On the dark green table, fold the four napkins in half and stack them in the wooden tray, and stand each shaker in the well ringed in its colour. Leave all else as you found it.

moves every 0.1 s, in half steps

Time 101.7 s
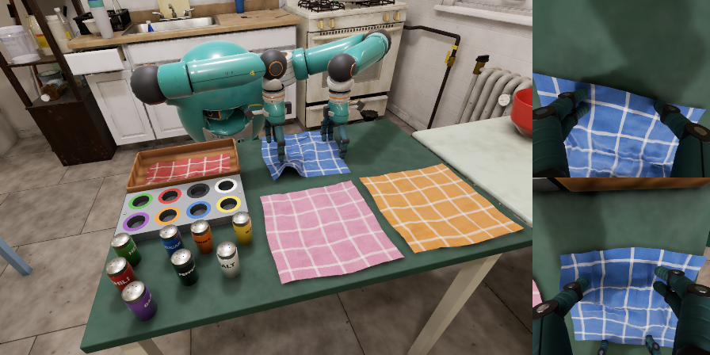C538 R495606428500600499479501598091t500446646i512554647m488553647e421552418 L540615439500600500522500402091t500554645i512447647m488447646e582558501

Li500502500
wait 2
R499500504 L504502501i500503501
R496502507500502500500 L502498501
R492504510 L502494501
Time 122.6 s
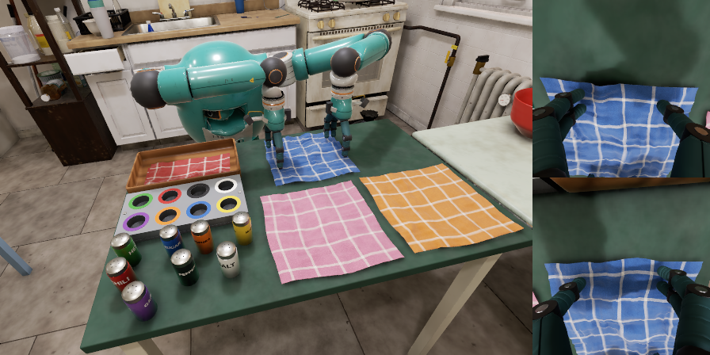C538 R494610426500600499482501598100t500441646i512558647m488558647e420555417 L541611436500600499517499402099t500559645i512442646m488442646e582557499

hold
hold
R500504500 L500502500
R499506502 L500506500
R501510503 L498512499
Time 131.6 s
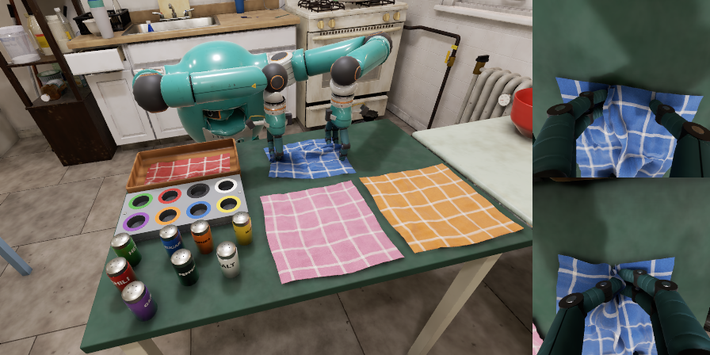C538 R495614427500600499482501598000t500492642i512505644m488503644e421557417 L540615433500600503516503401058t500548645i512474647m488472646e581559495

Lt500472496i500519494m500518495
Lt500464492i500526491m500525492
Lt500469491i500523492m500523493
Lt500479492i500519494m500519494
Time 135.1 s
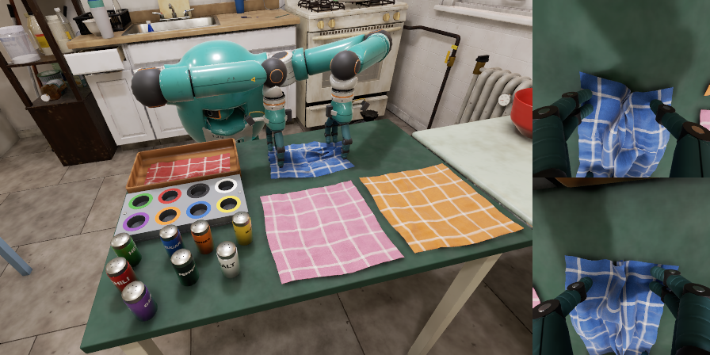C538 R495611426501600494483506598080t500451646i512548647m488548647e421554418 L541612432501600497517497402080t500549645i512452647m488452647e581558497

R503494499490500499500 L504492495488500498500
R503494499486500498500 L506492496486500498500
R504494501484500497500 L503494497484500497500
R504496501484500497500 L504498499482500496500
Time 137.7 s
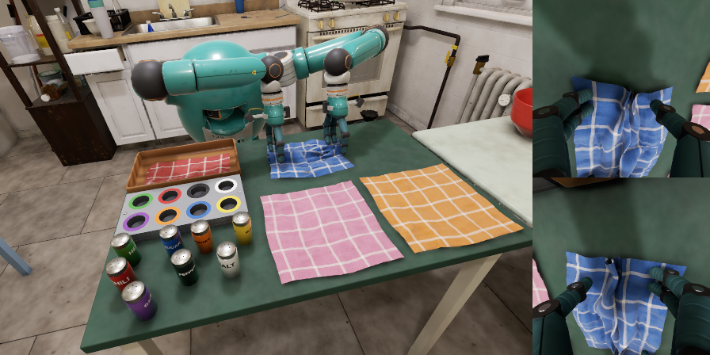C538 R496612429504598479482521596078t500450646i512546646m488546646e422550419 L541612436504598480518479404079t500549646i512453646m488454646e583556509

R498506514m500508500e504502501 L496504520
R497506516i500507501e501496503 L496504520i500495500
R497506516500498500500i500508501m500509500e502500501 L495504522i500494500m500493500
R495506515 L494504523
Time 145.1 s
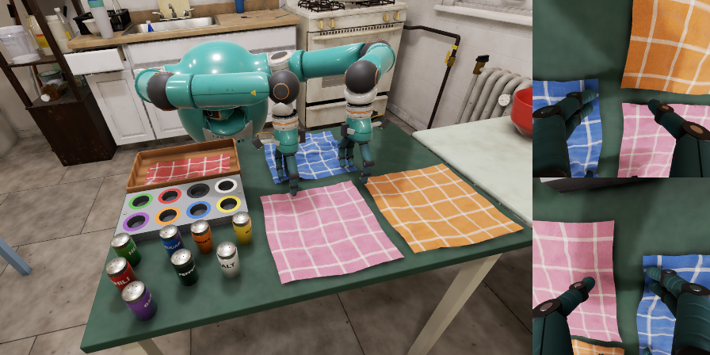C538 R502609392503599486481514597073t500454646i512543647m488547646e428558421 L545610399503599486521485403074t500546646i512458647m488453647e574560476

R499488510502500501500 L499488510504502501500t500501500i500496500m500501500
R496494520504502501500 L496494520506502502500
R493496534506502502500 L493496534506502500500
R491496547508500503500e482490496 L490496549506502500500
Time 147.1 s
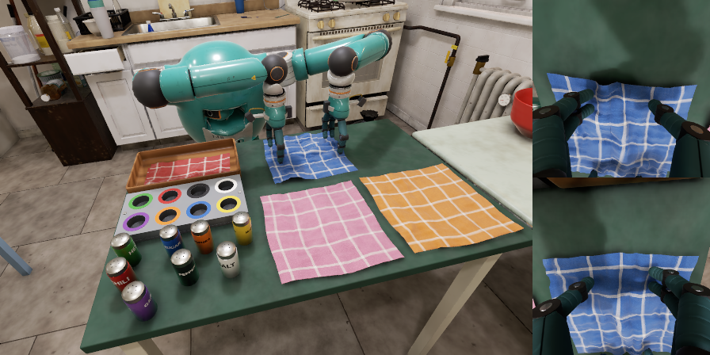C538 R495609428500600500482500598076t500453646i512546647m488546646e421555418 L539610437500600501518501402076t500547646i512454647m488454647e581557498

hold
Rt500502500i500498500m500498500 Lt500498500i500501500m500501500
R499504497t500509500i500493500m500493500 L499502496t500491500i500507500m500506500
R497506497t500503500i500497500m500497500 L500506494t500498500i500502500m500501500
R495508496t500499500i500501500m500500501 L499510491t500501500m500501500
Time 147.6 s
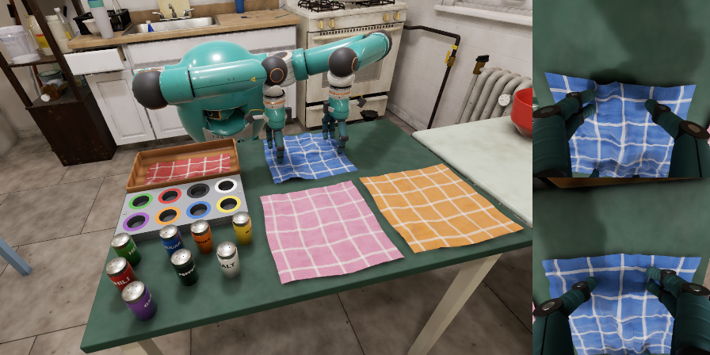C538 R495610428500600500482500598068t500458646i512542647m488543646e421555418 L539610436500600501518501402068t500542646i512457647m488457647e581558497

R495510496m500502500 L499510491i500498500
R497512497i500502500 L500512494
R499512497e498500499 L499512496
R501512498 L499512497
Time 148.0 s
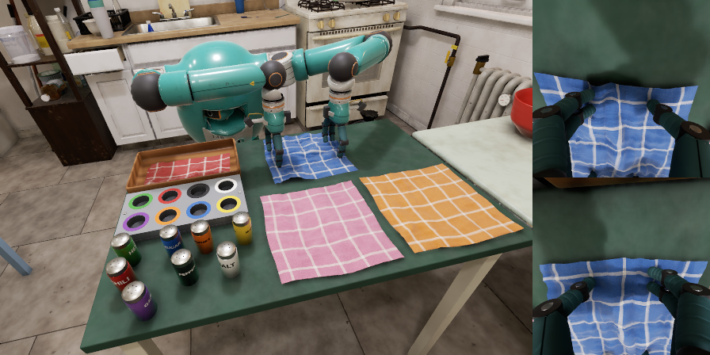C538 R494613427500600500482500598072t500455646i512544647m488544647e420556417 L539613435500600501518501402071t500545646i512456647m488456647e581558496

R500510500 L501512498
R500510500 L503510499
R500508500 L500506500
L500504500
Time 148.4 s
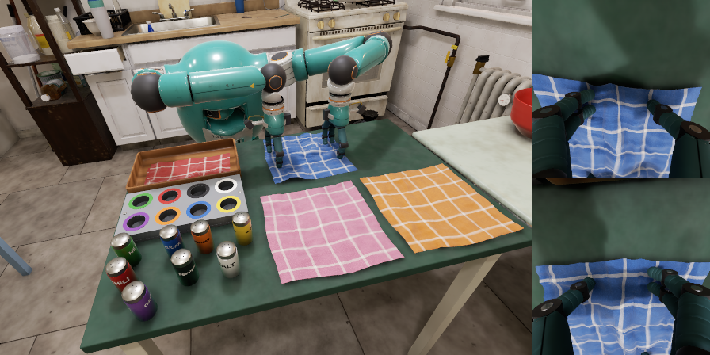C538 R494614427500600500482500598072t500455646i512544646m488544646e420557417 L539615434500600501518501402071t500545646i512456647m488457647e581559496

Lm500499500
Rt500507500i500492500m500492500 Lt500492500i500508500m500507500
Rt500512500i500488500m500488500 Lt500488500i500512500m500512500
Ri500488500m500488500 Lt500488500i500512500
Rt500512500i500488500m500488500 Lt500488500i500512500m500512500
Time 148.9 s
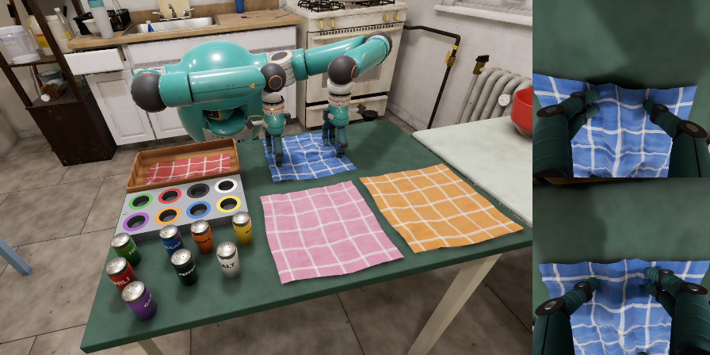C538 R494614427500600500482500598058t500462646i512538647m488536646e420557417 L539615434500600501518501402057t500538646i512465647m488463647e581559496

Ri500492500m500493500 Lt500495499i500503499m500503499
Rt500512498i500491499m500492499 Lt500482496i500513497m500513497
Rt500525493i500481496m500482496 Lt500471490i500521494m500522494
Rt500533486i500472492m500475492 Lt500468488i500524493m500525493
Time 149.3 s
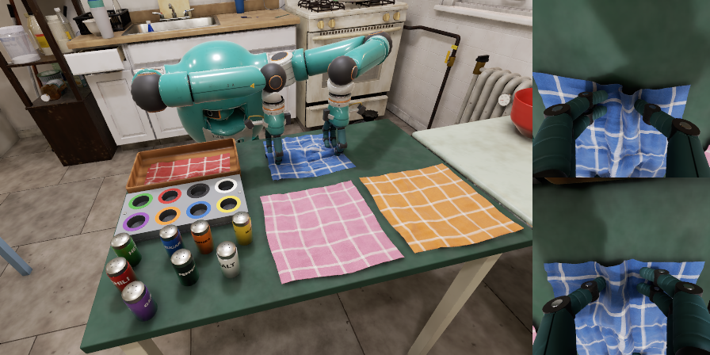C538 R494614427500600500482500598035t500476644i512531646m488526645e420557417 L539615434500600501518501402026t500520642i512478644m488477644e581559496

Rt500527488i500473492m500477492 Lt500478491i500519494m500520494
Rt500513495i500484496m500486496 Lt500492499i500510499m500510499
Rt500499504i500496501m500496501 Lt500502504i500503502m500502502
Rt500494506i500501503m500500503 Lt500506506i500499503m500498503
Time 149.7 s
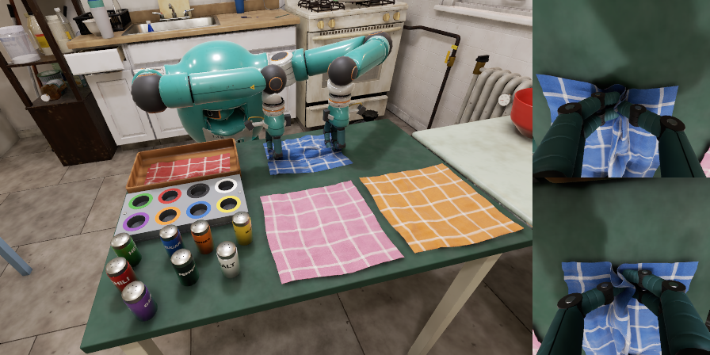C538 R494615427500600500482500598000t500497636i512509641m488509641e420557417 L539615434500600501518501402000t500504637i512491642m488491642e581559496

Rt500492506i500503503m500502503 Lt500507505
Rt500494505 Lt500506504i500498502m500497502
Rt500496503m500502502 Lm500498502
Ri500503502m500503502 Lt500502502i500498502m500498502
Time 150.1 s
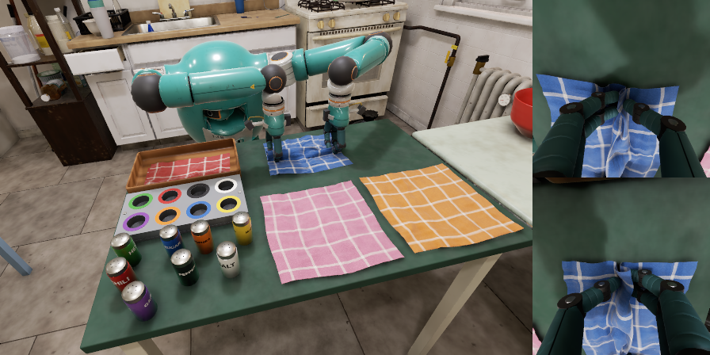C538 R494615427500600500482500598003t500490643i512511644m488509644e420557417 L539615434500600501518501402005t500511643i512490645m488489645e581559496

Rt500497502 Lt500502501m500498501
Lt500502501
Rt500497502 Lt500502501m500499501
Lm500499501
Lt500502501
R500500500i500502501m500502501 L500500500i500498501
R500496500 L500496500
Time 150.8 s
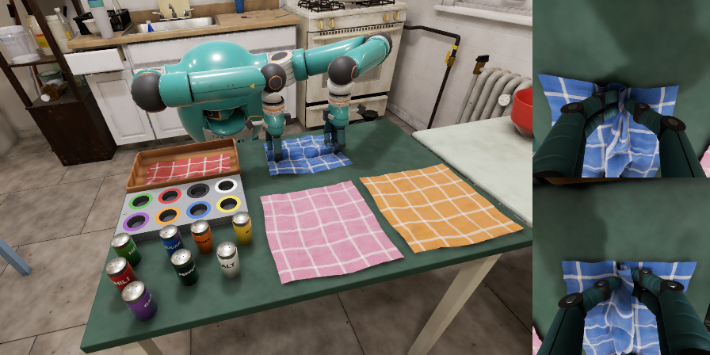C538 R494614427500600500482500598006t500488644i512512645m488511646e420557417 L539615434500600501518501402007t500513644i512489646m488488646e581559496

R501494498t500497501 L500492500
R500492500i500501501m500501501 L500492500
R499494502498500499500t500498501i500502501m500502501 L499494502496500499500t500503501i500497501m500497501
R499496502494500498500t500496501i500504501m500504501 L501496504491500497500t500508501i500491501m500492501
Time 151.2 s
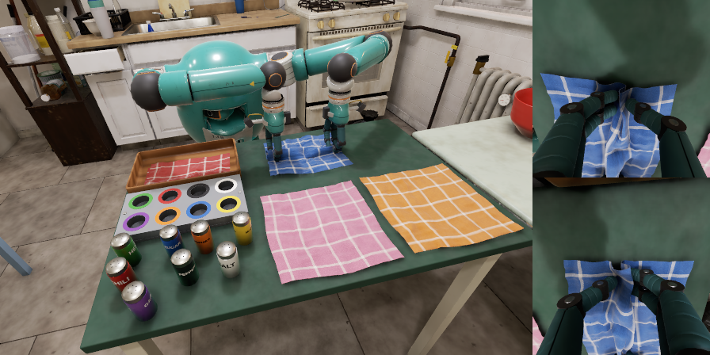C538 R494613427500600498482502598011t500486645i512514646m488513647e420556417 L539613435500600499518499402012t500515645i512487647m488486647e581558496

R499498502494500500500t500494500i500505500m500506500 L500498506t500511500i500488500m500489500
R499500502 L498500506t500510500i500490500m500490500
R499502504500500500500 L498500506
R499500504 L498500506i500497500m500497500
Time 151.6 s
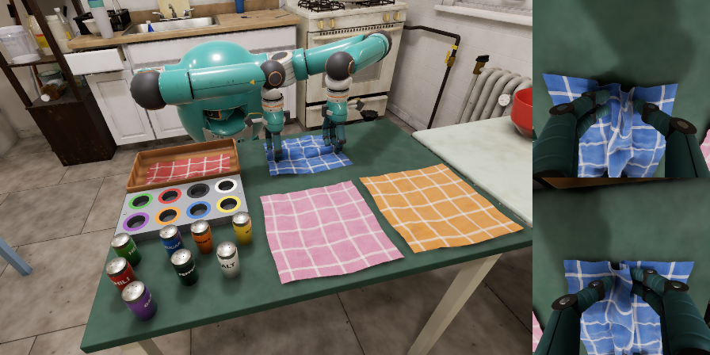C538 R494613428500600496482504598021t500480645i512519646m488518646e420555417 L538613436501600497518497402033t500526645i512476647m488476647e582558498

L500500506
R499500502 L501502504
R499500502 L499502504
R499500502 L498500506
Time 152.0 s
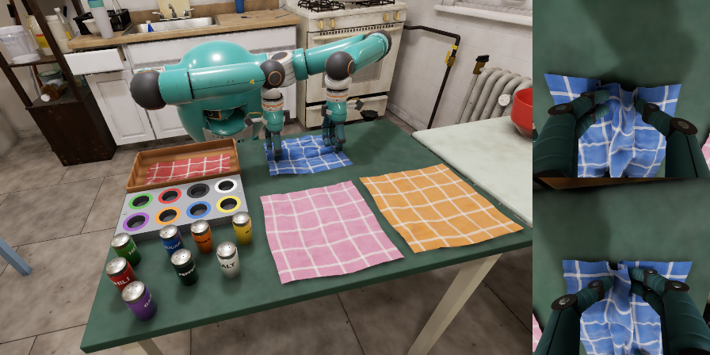C538 R494613428500600497482503598021t500480645i512519646m488519646e420555417 L538613437501600497518497402034t500526645i512475647m488476647e582558499

R499500504 L498500506
L498500506
R499500502 L498500506
R499500502 L501500504
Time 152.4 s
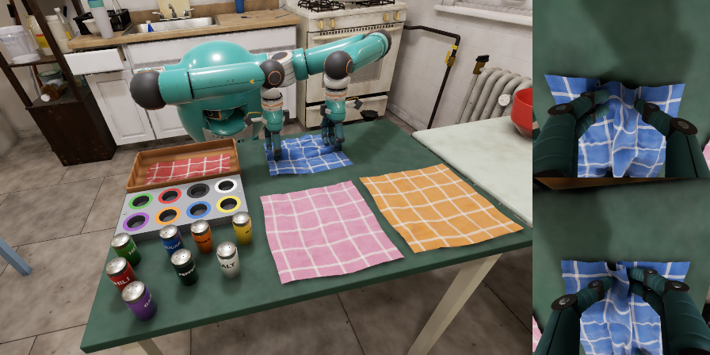C538 R494613429500600497482503598021t500480645i512519646m488519646e420555417 L538613438501600497518497402034t500526645i512475647m488476647e582558500

L501502503
R502502501
R500504500 L500504500
R500506500 L500506500
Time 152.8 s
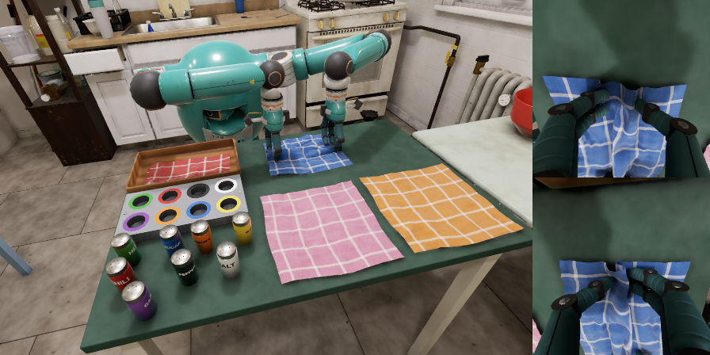C538 R494613429500600497482503598021t500480645i512519646m488519646e420555417 L538614438501600497518497402034t500526645i512475647m488476647e582558500

R500508500 L500506500
R500508500 L500506500
hold
R500504500t500503500i500498500m500498500 L500504500t500497500i500503500m500503500
R501504498t500505500i500496500m500496500 L499504497t500495500i500505500m500505500
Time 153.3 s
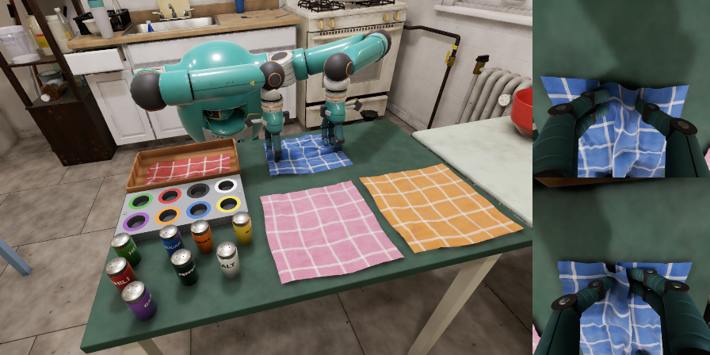C538 R494614429501600497482503598021t500480645i512518646m488518646e420556417 L538615438501600497518497402034t500526645i512476646m488476646e582558500

R502504494 L500504494
R503504492t500505500i500496500m500496500 L501504492497500501500t500495500i500505500m500505500
R501504490t500504500i500496500m500495500 L503504491t500495500i500505500m500501500
R501504490t500505500i500496500m500499500 L503504491t500495500i500505500
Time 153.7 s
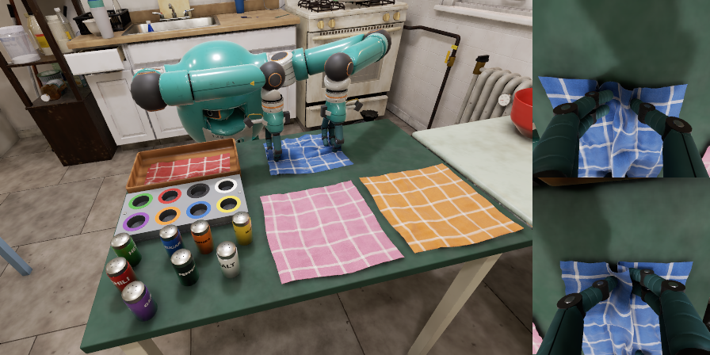C538 R494614428501600497482503598012t500487645i512514646m488517647e420556417 L538615438500600497517497402024t500520645i512482647m488476647e582558500

R501506490t500505500i500496500 L503504491t500495500i500505500
R501506490t500505500i500496500m500500499 L503504491t500495500i500505500m500502499
R501506490t500505500i500496500m500499500 L501506490t500495500i500505500m500502499
R501504492t500505500i500496500m500499500 L501504490t500495500i500505500m500501500
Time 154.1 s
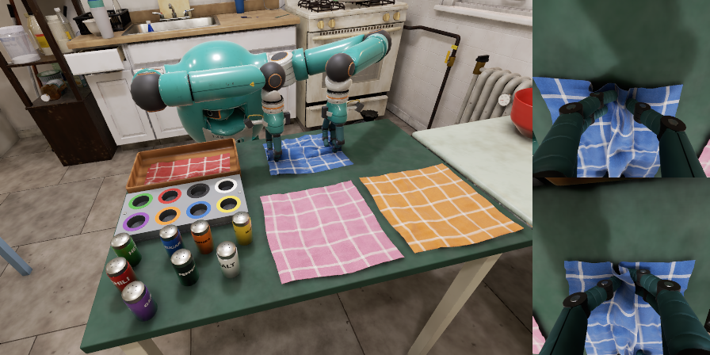C538 R494614427501600497482503598006t500492645i512510646m488519647e420556417 L538615436500600497518497402017t500514645i512487647m488474647e582558499

R501502496t500505500i500496500m500499500 L503504491t500495500i500505500m500501500
Rt500505500i500495500 L503504491t500495500i500505500m500501500
Ri500495500 L503504491t500495500i500505500m500501500
Ri500493499 Lt500495500i500505500m500501500
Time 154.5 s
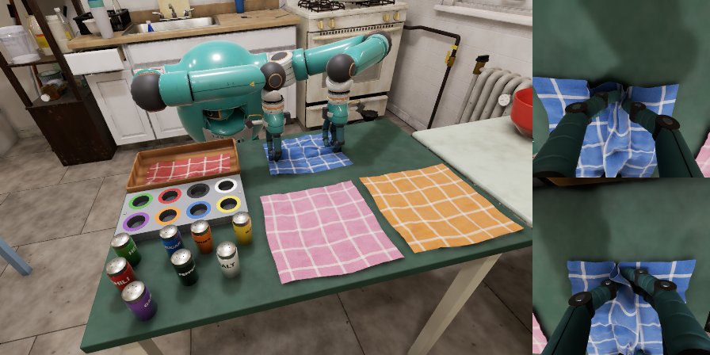C538 R495614427501600497482503598001t500496646i512508648m488520647e420556417 L538615435500600497518497402011t500509645i512492647m488469647e582558498

Rt500507496i500494497m500495498 L502502494t500495500i500506500m500501500
R501502498t500519489i500484492m500486495 L501500496t500494499i500507499
Rt500528481i500476487m500478491 L501500498t500494497i500507497m500505499
R501500498t500530479i500473485m500479491 L501500498t500482490i500517491m500515496
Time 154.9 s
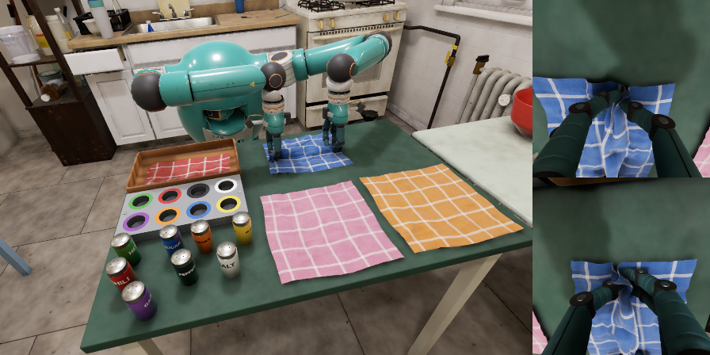C538 R495614426500600497482503598000t500499645i512508647m488512644e420556417 L539614434500600497518497402007t500505646i512493648m488470647e582558498

Rt500528480m500482492 Lt500473482i500525486m500523493
Lt500471480i500528484m500522492
Lt500473481m500515495
Lm500511496
Li500529484
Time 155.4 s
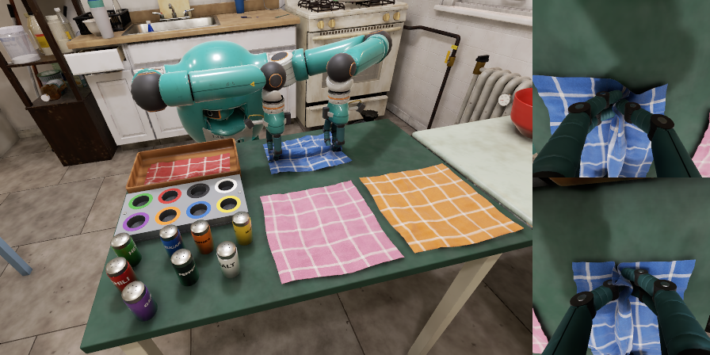C538 R495614426500600496482504598000t500500644i512508647m488512644e420556417 L539614434500600496518496402000t500501644i512494648m488486643e582558498

hold
R500498500 L500498500
R500494500 L500496500i500528484
Rt500516489i500484491m500490496 Lt500485489i500518490m500504499
Rt500490499i500506498m500507501 Lt500510499i500494497m500491502
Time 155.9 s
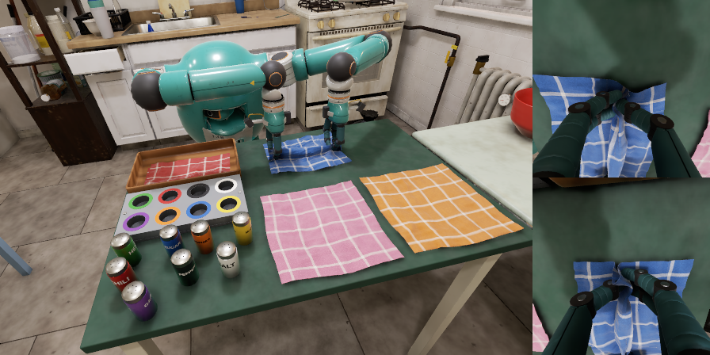C538 R495613426500600496482504598000t500500644i512508647m488512644e420556417 L539614434500600496518496402000t500501644i512493648m488486643e582558498

Rt500472501i500523499m500520502 Lt500526502i500475499m500482504
Rt500465502i500527500m500523502 Lt500534503i500471500m500480504
Rt500472501m500517501 Lt500528502i500476500
Rt500487500i500510500m500507500 Lt500514500i500490500m500494500
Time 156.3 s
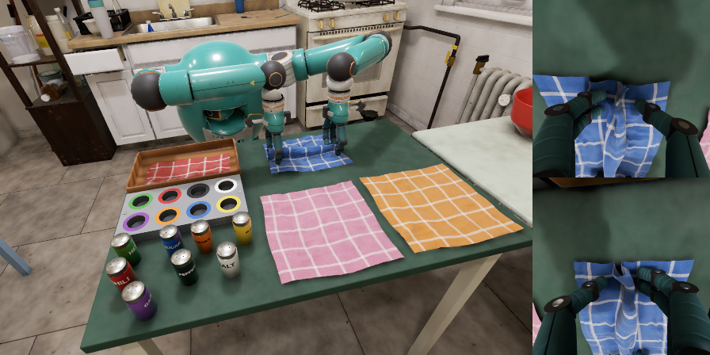C538 R495613426500600497482503598040t500472646i512528646m488530646e420556417 L539614434500600496518496402040t500527646i512472647m488469647e582558498

Rt500497500i500503500 Lt500504500
hold
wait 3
L499500502
R499500502498500499500 L501498504
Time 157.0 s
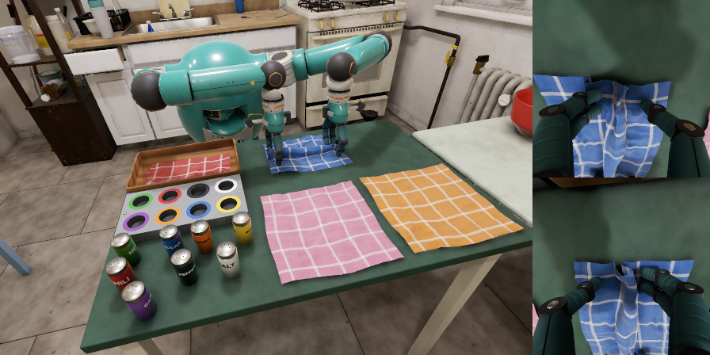C538 R495613426500600496482504598052t500465645i512534646m488534646e420556417 L539614434500600496518496402053t500535646i512466647m488466646e582558498

R499498502496500499500 L500498506498500499500
R499496502492500499500e499486504 L499498508496500499500
R499496504492500499500e499486504 L499496510496500499500
R499498504492500497500e497486503 L499496510494500498500
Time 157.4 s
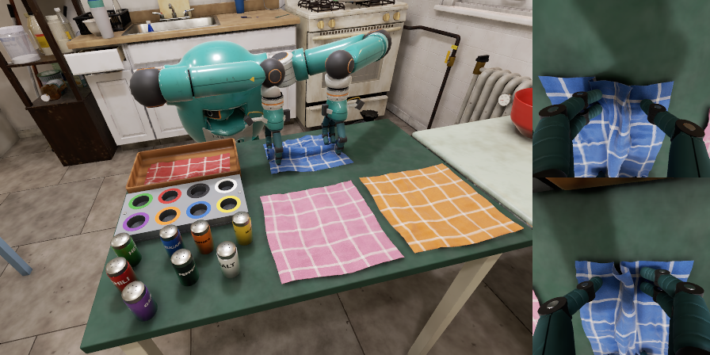C538 R494612427501600491482509598052t500465645i512534646m488534646e420554418 L539613436501600494518494402053t500535646i512466647m488466646e582558500

R499500502494500498500e499492502 L499498510494500500500
R499500502 L499500508494500500500
R499504502 L499502508496500499500
R500506500498500499500 L500504506498500499500
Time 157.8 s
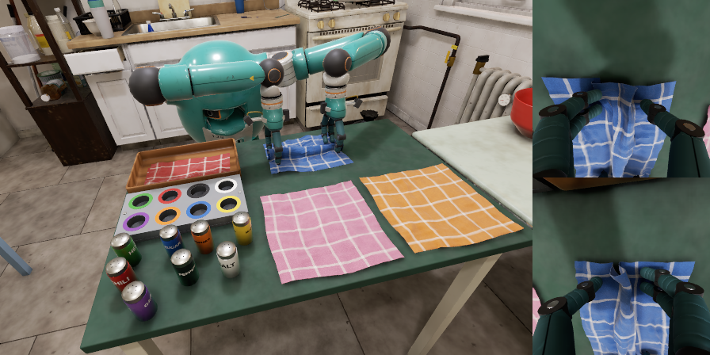C538 R494613427502599489482511598052t500465645i512534646m488534646e420553418 L538613438502599490518490402053t500535646i512466647m488466646e582557504

R500506500 L499506504498500499500
R500506500 L499508502498500499500
L501508503498500499500
R500506500
